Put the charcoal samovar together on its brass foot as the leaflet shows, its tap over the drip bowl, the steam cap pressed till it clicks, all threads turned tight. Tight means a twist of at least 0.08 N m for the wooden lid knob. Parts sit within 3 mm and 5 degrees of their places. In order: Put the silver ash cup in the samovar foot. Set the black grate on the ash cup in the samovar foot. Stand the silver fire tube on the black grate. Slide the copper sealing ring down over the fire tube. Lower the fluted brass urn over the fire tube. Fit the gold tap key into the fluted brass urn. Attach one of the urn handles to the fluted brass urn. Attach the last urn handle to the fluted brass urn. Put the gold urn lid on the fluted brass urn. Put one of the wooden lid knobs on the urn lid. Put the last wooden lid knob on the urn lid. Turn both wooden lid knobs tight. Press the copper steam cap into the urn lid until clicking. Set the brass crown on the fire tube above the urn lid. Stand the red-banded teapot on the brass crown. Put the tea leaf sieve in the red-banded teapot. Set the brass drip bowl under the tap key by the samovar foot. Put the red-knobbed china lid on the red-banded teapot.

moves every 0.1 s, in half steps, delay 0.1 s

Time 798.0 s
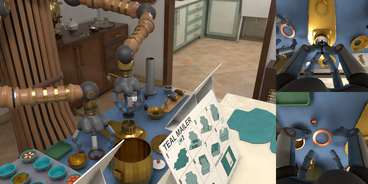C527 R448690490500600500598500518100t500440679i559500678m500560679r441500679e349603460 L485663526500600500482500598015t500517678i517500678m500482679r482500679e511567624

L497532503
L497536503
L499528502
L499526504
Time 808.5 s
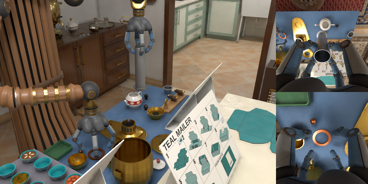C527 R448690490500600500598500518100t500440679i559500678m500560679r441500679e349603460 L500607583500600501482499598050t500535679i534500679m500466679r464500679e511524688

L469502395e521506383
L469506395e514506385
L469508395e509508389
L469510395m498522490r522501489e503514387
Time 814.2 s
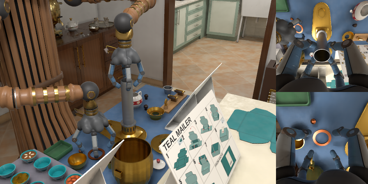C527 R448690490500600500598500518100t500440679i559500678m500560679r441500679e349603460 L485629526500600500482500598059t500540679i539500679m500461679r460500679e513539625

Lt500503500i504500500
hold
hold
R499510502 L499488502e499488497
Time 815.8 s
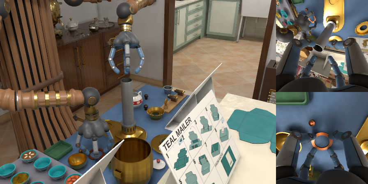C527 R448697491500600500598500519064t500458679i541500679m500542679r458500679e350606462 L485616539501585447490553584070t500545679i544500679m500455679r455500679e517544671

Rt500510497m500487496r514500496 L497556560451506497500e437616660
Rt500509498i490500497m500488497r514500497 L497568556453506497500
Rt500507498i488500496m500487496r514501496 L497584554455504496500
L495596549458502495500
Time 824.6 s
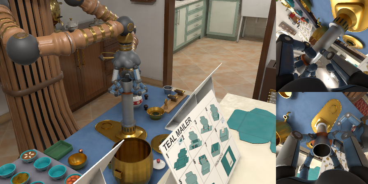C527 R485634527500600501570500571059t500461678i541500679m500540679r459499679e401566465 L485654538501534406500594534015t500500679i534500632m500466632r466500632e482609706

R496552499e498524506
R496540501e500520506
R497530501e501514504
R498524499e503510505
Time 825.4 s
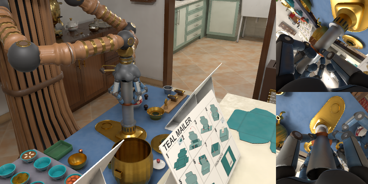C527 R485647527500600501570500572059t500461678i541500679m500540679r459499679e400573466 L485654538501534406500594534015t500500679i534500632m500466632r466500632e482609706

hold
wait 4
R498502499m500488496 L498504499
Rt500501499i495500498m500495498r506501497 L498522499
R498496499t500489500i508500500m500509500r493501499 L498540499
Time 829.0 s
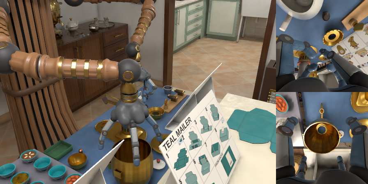C527 R491651446499600501598501519195t500390679i610500679m500610679r390500679e387571458 L507673570520593468564512576015t500500678i534500632m500466632r466500632e515551678

L552490534549522486500e507438414
L553490536550522489500e503474434
L555492537549524491500e501482437
R499502504 L557494538549524491500e501502446
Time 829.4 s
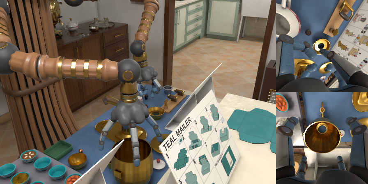C527 R491651446500600500598500519195t500390679i610500679m500610679r390500679e387571458 L519671579527596498576481562015t500500678i534500632m500466632r466500632e517537660

L557494538551522493500e501520452
L557496539552520496500e500526454
L561494539551520498500e499530451
L561498539551520500500e498534449
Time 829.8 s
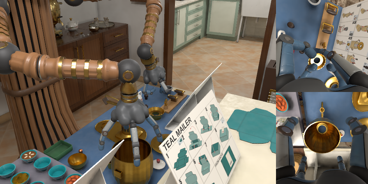C527 R491651446500600500598500519195t500390679i610500679m500610679r390500679e387571458 L532669589533591527584459536015t500500678i534500632m500466632r466500632e518539651

R497500501e507498504 L559498538548520501500e497540457
Re510496503 L551496536544516502500e496540461
L539500528533512502500e496540473
L525500519523508501500e497538484
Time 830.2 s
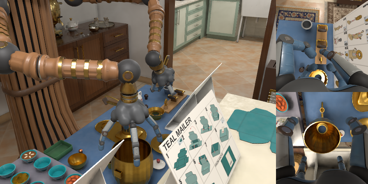C527 R491652446500600500598500519195t500390679i610500679m500610679r390500679e387571458 L544667597536578551588453510015t500500678i534500632m500466632r466500632e517546644

L511502512e498526493
hold
L499502502501500498500
hold
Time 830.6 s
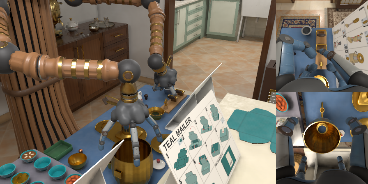C527 R491651446500600500598500519195t500390679i610500679m500610679r390500679e387571458 L547667599537575555588453504015t500500678i534500632m500466632r466500632e517551643

Lt500501501i500500501r499500501
Lt500516507i504500513m500496513r495500514
Lt500552513i524500537m500476537r476500537
Lt500581508i555500546m500445546r445500546
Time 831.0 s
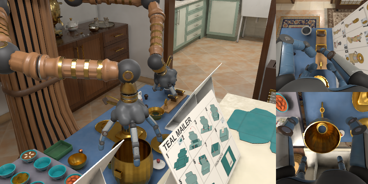C527 R491651446500600500598500519195t500390679i610500679m500610679r390500679e387571458 L547667599537574556588453504018t500503680i535500635m500465634r465500635e517551643

Lt500589494i569500532m500431532r431500532
Lt500559490
hold
Lt500512495i509501498m500491498r491500498
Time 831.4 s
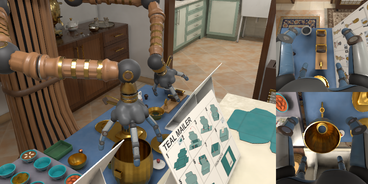C527 R491651446500600500598500519195t500390679i610500679m500610679r390500679e387571458 L547667599537574556588453504179t500598684i601499680m500399680r399500680e517551643

Lt500507497r497500499
Lm500498500
Li501500500
R497504501 L497504501t500492500i496500500m500504500r503500500
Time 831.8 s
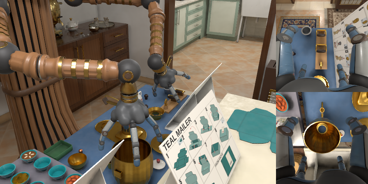C527 R491651446500600500598500519195t500390679i610500679m500610679r390500679e387571458 L547667599537574556588453504195t500611679i609500679m500390679r391500679e517551643

R500526500 L497518501t500486500i491500500m500510500r509500500
R500550500 L500534500i487500500m500512500r512500500
R501562503 L500546500t500492500i488500500m500511500r512500500
R501562503 L497550501t500495500i488500500m500511500r512500500
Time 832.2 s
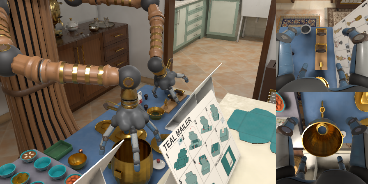C527 R491659446500600500598501519195t500390679i610500679m500610679r390500679e388574459 L547672599537574556588453504177t500598679i598500679m500401679r401500679e516554642

R497552501e514520515 L497538501t500495500i488500500m500511500r512500500
R497538501e513512513 L497526501t500495500i488500500m500511500r512500500e494530498
R497518501e510506508 L499512502t500494500i488500500m500511500r512500500e494522504
Lt500493500i488500500m500511500r512500500e499510497
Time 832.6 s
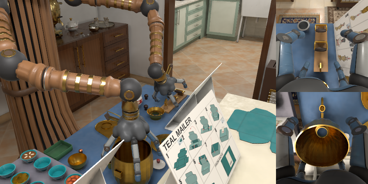C527 R491669446499600500598501519195t500390679i610500679m500610679r390500679e389579461 L547680599537574556588453504158t500591679i584500679m500414679r415500679e515561640

R497500501 Lt500492500i488500500m500512500r512500500
Rt500504500i496500500m500497500r504500500 Lt500491500i488500500m500512500r512500500
Rt500509500i491500500m500492500r509500500 Lt500491500i488500500m500512500r512500500
Rt500512500i487500500m500489499r512500500 Lt500490500i488500500m500512500r512500500
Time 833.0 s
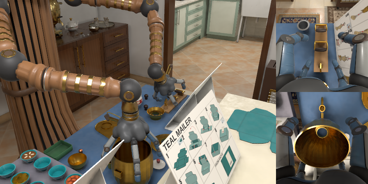C527 R491669446500600500598500519195t500391679i609500679m500609679r391500679e389579461 L547680599537574556588453504137t500583679i572500679m500426679r428500679e515562641

Rt500510500i488500500m500490499r512500500 Lt500491500i488500500m500512500r512500500
Rt500508500i488500500m500490499r512500500 Lt500491500i488500500m500512500r512500500
Rt500505500i488500500m500488500r512500500 Lt500489500i488500500m500512500r512500500
Rt500505500i488500500m500488500r512500500 Lt500488500i488500500m500512500r512500500
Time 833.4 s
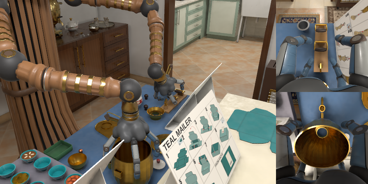C527 R491669446500600500598500519169t500405679i592500679m500594679r407500679e389579461 L547680599537574556588453504109t500570679i556500679m500442679r443500679e515562641

Rt500506500i496500500m500487500r512500500 Lt500488500i488500500m500512500r512500500
Rt500507500i501500500m499500500r499500500 Lt500487500i488500500m500512500r512500500
Rm500501500 Lt500487500i488500500m500513500r512500500
Rt500506501i482501501m499483501r516500501 Lt500487500i488500500m500513500r513500500
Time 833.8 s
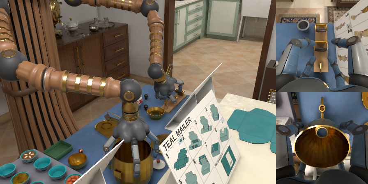C527 R491669446500600500598500519159t500410679i590499678m500589678r411500678e389579462 L547680599537574556588453504079t500554679i542500679m500455679r457500679e515562641

Rt500516501i465501499m500465499r535500499 Lt500487500i488500500m500513500r513500500
Rt500526501i453501496m500452496r547500496 Lt500487500i489500500m500512500r508500500
Rt500526500i455501496m500455496 Lt500487500i494500500m500506500r506500500
Lt500487499i496500499m500505499r504500499
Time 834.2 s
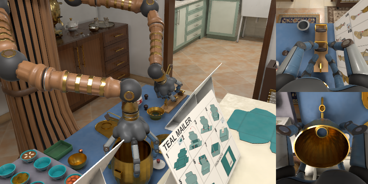C527 R491669446500600500598500520155t500411679i587499679m500586679r413499679e389579462 L547680599537574556588453504048t500538679i529500679m500470680r470500679e515562641

Rr545502496 Lt500494497i490500496m500510496r511500496
Lt500498500i499500500m500502500r502500500
R497496501 Lt500498500i497500499m500503499r503500499
R497478503 Lt500491497i491500495m500509495r509500495
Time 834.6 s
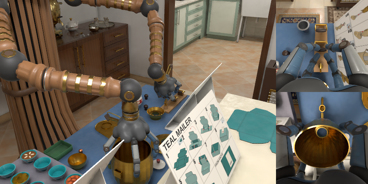C527 R491669446500600500598501519155t500412679i587499679m500586679r413499679e389579462 L547680599537574556588453504034t500530678i524500678m500476678r476500678e515562641

R498456506 Lt500498500i503500501m500498501r497500501
R499430516 Lt500500501i504500502
R495408530e498460487
R495400542502500501500e500456487
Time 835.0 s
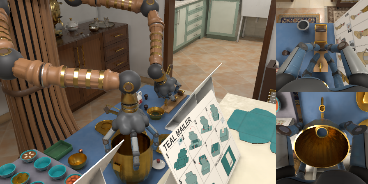C527 R491662447500600499598500519155t500411679i587499679m500586679r413499679e387576459 L547680599537574556588453504029t500526678i523500677m500477678r477500677e515562641

R495400547e506454489
R496402551e509456492 Lm500499500
R496402551e510456495
R497404554e513456498
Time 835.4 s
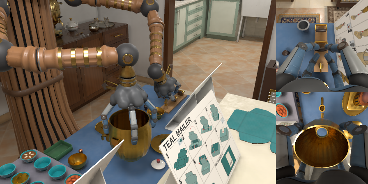C527 R490639458501600500598500519155t500411679i587499679m500586679r413499679e384568456 L547680599537574556588453504033t500527679i526500679m500474679r473500679e515562641

R497404556e519452500
R496404558e518454502
R496404558e520458504
R495406559e523458507
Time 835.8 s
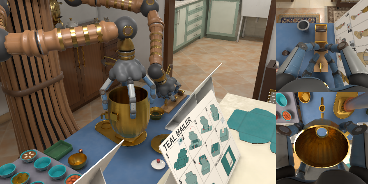C527 R489622468501600500598500519155t500411679i587499679m500586679r413499679e385558454 L547680599537574556588453504034t500527679i526500679m500473679r473500679e515562641

R497410562i456502496m501456496r545503496e527452509
R497412566e528456511
R496416570e530452512
R497418575e525422512
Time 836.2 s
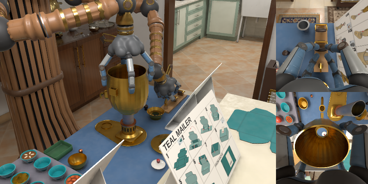C527 R489601483501600500598500519155t500411679i587499679m500586679r413499679e388550455 L547680599537574556588453504034t500527679i526500679m500473679r473500679e515562641

R493426580e527430515
R493428586e535448522
R491446592502500501500e532448523
R492464596e533438528
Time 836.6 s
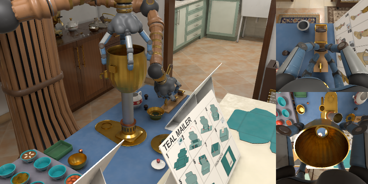C527 R487587501500600500598500519155t500411679i587499679m500586679r413500679e393537457 L547680599537574556588453504034t500527679i526500679m500473679r473500679e515562641

R492472596e537452529
R490492589e536488524
R491504573502500501500e533502521
R492510552e526504517
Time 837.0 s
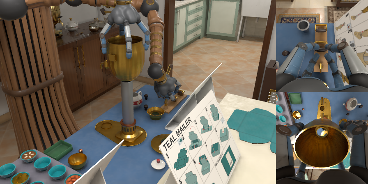C527 R486583519500600499598500519155t500411679i587499679m500586679r413500679e399528462 L547680599537574556588453504034t500527679i526500679m500473679r473500679e515562641

R494506532e519504513
R495500515e512502508
Re505500504
hold
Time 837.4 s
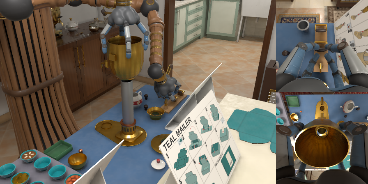C527 R485586527500600500598500519155t500411679i587499679m500586679r413500679e402529464 L547680599537574556588453504034t500527679i526500679m500473679r473500679e515562641

hold
Ri456503496r545504496
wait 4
R496494501
hold
R496494501
hold
hold
hold
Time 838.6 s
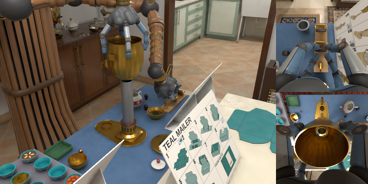C527 R485586527500600500598500519155t500411679i587499679m500586679r413500679e402529464 L547680599537574556588453504034t500527679i526500679m500473679r473500679e515562641

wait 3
Ri455504496
R492498504498500499500
R485506508496500494500
R482512511494498492500
R482510511494498492500
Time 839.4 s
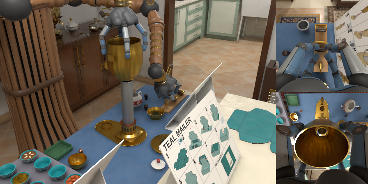C527 R484587527503600498598497519155t500412680i587499679m500586679r413500679e401529464 L547680599537574556588453504034t500527679i526500679m500473679r473500679e515562641

R487506508
R492506504
R500504500500500500500
R504498495
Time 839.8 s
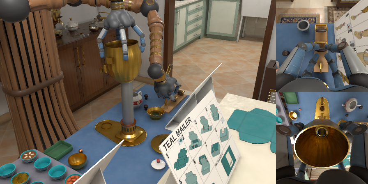C527 R482590529506600495598495520155t500412680i587499679m500586679r413500679e400530463 L547680599537574556588453504034t500527679i526500679m500473679r473500679e515562641

R509496492503500503500
R514498488507500511500
R514502490508500513500e521510513
R506504496e512502508
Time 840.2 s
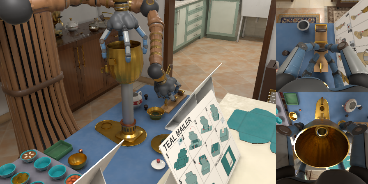C527 R485591527501600499598499520155t500412680i587499679m500586679r413500679e402531463 L547680599537574556588453504034t500527679i526500679m500473679r473500679e515562641

R498512499501500503500e502504501
R493528502e501516498
R496546501e503528499
R497560501e503536499
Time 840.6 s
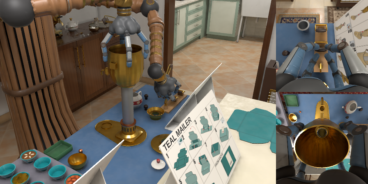C527 R485597527499600500598501520155t500412680i587499679m500586679r413500679e403534464 L547680599537574556588453504034t500527679i526500679m500473679r473500679e515562641

R498568499e501536498
R497570501e502540501 Le499502497
R496570501e503538499
R496570501e502540501 Le499504497
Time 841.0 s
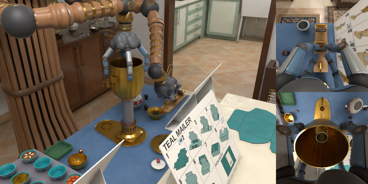C527 R485613527499600500598501520155t500412680i587499679m500587679r413500679e403542463 L547680599537574555588453504034t500527679i526500679m500473679r473500679e515562641

R496570499e501544503
R497570501e504540506
R497570501e503538505
R497568501i455504496m501455495r545505496e501538504
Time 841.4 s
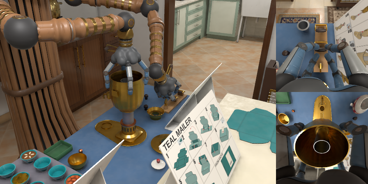C527 R485630527499600500598501520155t500412680i587499679m500587679r413500679e403552464 L547680599537574556588453504034t500527679i526500679m500473679r473500679e515562641

R496560501e501532504
R496548501e501526504
R497534501e503518505
R497524501e504514506
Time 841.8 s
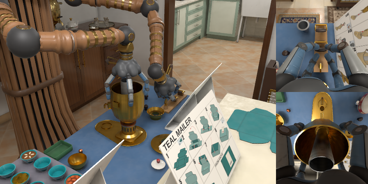C527 R485643526499600500598501520155t500412680i587499679m500587679r413500679e403559465 L547680599537574556588453504034t500527679i526500679m500473679r473500679e515562641

R497514501e503506503
hold
hold
hold
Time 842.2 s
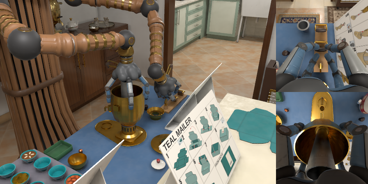C527 R485647526499600500598501520155t500412680i587500679m500587679r413500679e403561465 L547680599537574556588453504034t500527679i526500679m500473679r473500679e515562641

R496502501t500514501i475502500m500475500r525502500
Rt500501500i498500500m500498500r502500500
Rt500499500i501500500m500501500r499500500
Rt500499500i501500500m500501500r499500500
Rt500498500i502500500m500501500r499500500
Rt500498500i502500500m500502500r498500500
Rt500492499i508500500m500508500r493500500
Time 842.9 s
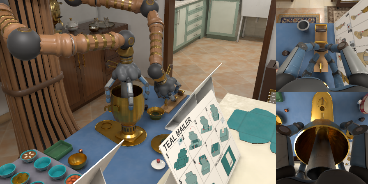C527 R485647527499600500598501520161t500409680i590500678m500590679r410500679e403562465 L547680599537574556588453504034t500527679i526500679m500473679r473500679e515563641

Rt500488499i512500500m500514500r486500500
R498500499m500511500r489500500
Rt500495500r494500500
hold
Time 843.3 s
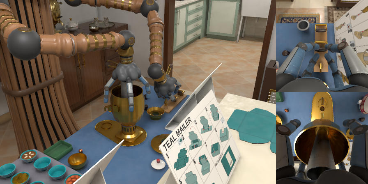C527 R485647526499600500598501520183t500398679i601500679m500601679r398500679e403562465 L547680599537574556588453504034t500527679i526500679m500473679r473500679e515563641

hold
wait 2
R497490501 L496504501
R497466501 L491512503
R498442499 L491520508500502500500
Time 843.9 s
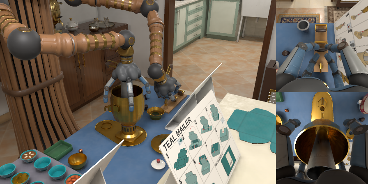C527 R485646527499600500598501520185t500397679i602500679m500602679r397500679e403561465 L547680599537574556588453504034t500527679i526500679m500473679r473500679e515563641

R498432499e505458497 L498528512
R495432496501500498500t500506500i494500500m500494500r505500500 L504532514e494534504
R486438485503500499500t500511500i489500500m500489500r511500500 L506526513
R474446464505500497500t500512500i487500500m500488500r512500500 L505514510t500495500i495500500m500505500r505500500
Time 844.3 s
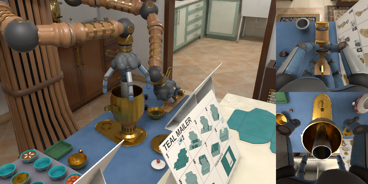C527 R485632526500600500598500520183t500398679i601500679m500601679r398500679e402553463 L547686601537574555588453504034t500527679i526500679m500473679r473500679e515567642

R458454442508500496500t500508500i487500500m500488500r512500500
R443462423508500496500t500505500i487500500m500488500r512500500e409490449 Lt500495500m500505500r505500500
R438472413508500496500t500504500i487500500m500488500r512500500e400488451 Lt500499499m500502499r501500499
R439478409508500496500t500505500i487500500m500488500r512500500 Lt500496498i495500497m500506497r506500497
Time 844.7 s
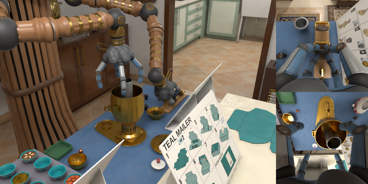C527 R477621515503600504598497520156t500411679i585500679m500586679r413500679e387550455 L548688603538574555588453504027t500523679i523500679m500476680r476500680e514569643

R438484406506502496500t500507500i487500500m500488500r512500500 Lt500493496i491499495m500510494r510501494
R438490406505502497500t500509500i487500500m500488500r512500500e400506472 Lt500491496i488499494m501512494r512501494
R438494406505500497500t500510500i488500500m500488500r512500500e404504479 Li490499495
R438496406505500497500t500510500i488500500m500488500r512500500e406506484
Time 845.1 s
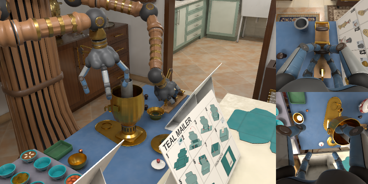C527 R464617494506599509598492519134t500419679i570500679m500572679r427500679e364551446 L548688603538574555588453504024t500522679i521501678m499478678r478499678e514569644

R437500408505500497500t500509500i488500500m500488500r512500500e409508489 Li490498495
R437502408505502497500t500510500i488500500m500488500r512500500e416508494 Lm502510495r510502495
R438500406505502497500t500512500i488500500m500488500r512500500e423508498 Lt500492496
R437502408t500512500i488500500m500488500r512500500e426510501
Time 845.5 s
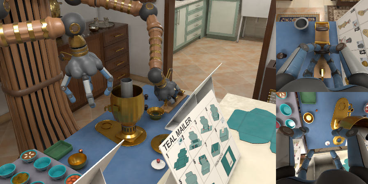C527 R451617474509599514598488518108t500431679i556500679m500558679r441500679e342552443 L548688603538574555588453504024t500522679i521501678m499479678r478499678e514569643

R437500408503500499500t500512500i489500500m500488500r512500500e434504504 L498500499
R436504412505500497500t500512500i488500500m500488500r512500500e435506506
R435502409505500497500t500513500i488500500m500488500r512500500e441508508 Li491497495r510503495
R436502412503502497500t500513500i488500500m500488500r512500500e449506509
